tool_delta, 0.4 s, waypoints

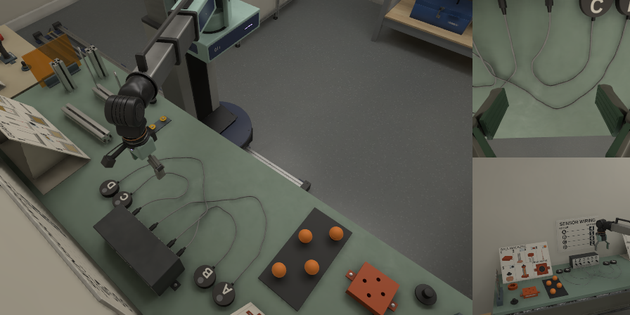R -279 772 538, 0 100 0, -75 0 66, 96. Camera 1734, -3 81 59, 100 4 0

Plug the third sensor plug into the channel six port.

R497500498500499500500
